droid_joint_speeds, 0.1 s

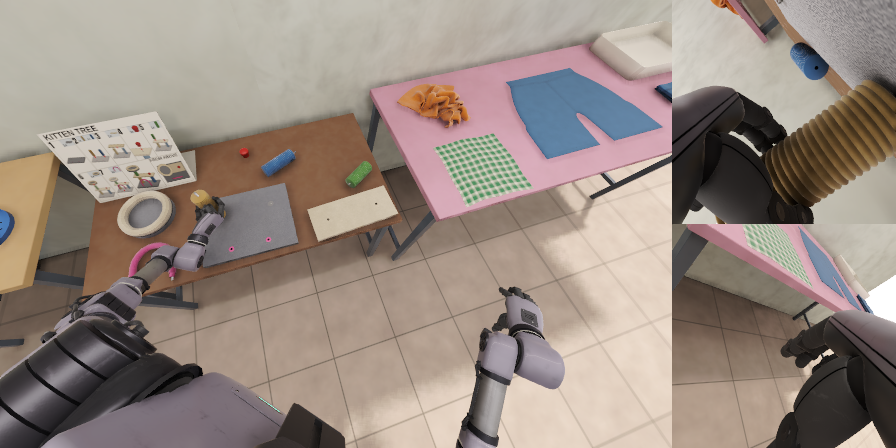R joints -8 20 112 5 -58 5, 469 -389 859, 16 -19 -97, 99 4 15, 96, tips 15 -12 123, 26 105 124, 5 106 125, -16 106 122, -40 102 103. L joints -21 44 51 -140 -49 108, 342 664 805, 56 83 2, -83 56 0, 50, tips 15 -15 124, 23 -80 125, 5 -80 125, -12 -43 56, -28 -40 51. Torso joints 482. Base. Head 28 67. Camera 212 28 1571, 35 19 -92, 47 -88 0

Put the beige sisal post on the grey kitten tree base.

[0.00, -0.01, 0.00, 0.00, 0.00, 0.00, 0.00, 0.000, 0.000, 0.000, 0.000, 0.000, 0.000, 0.000, 0.000, 0.000, 0.000, 0.000, 0.000, 0.000, 0.000, 0.000, 0.18, 0.13, -0.44, -0.95, -0.52, 0.81, 0.64, 0.000, 0.000, 0.000, 0.000, 0.000, 0.000, 0.000, 0.000, 0.000, 0.000, 0.000, 0.000, 0.000, 0.000, 0.000, 0.000, 0.000, 0.000, 0.00, 0.00, 0.00]
